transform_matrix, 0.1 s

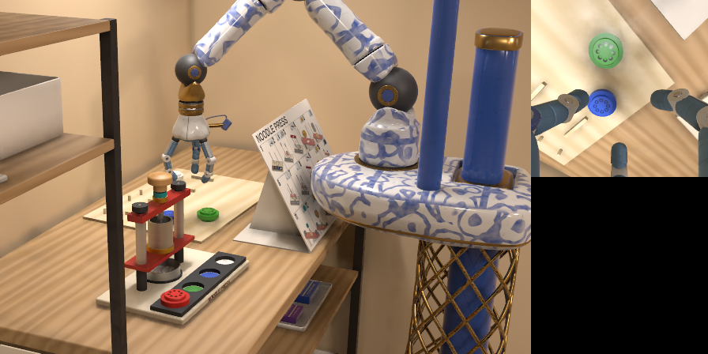R 504 155 140, 0 0 -100, -23 97 0, 68, tips 0 -42 147, 36 21 146, -37 21 146. Base. Camera -263 1782 725, 32 -90 -31, -94 -34 3
matrix: -0.974 -0.227 -0.001 0.504 -0.227 0.974 0.003 0.155 0.000 0.004 -1.000 0.140; gripper: 0.068; thumb: 0.000 -0.042 0.147; index: 0.036 0.021 0.146; middle: -0.037 0.021 0.146
base: 0.000 0.000 0.000

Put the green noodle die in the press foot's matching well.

matrix: -0.965 -0.261 -0.002 0.492 -0.261 0.965 0.004 0.124 0.001 0.004 -1.000 0.103
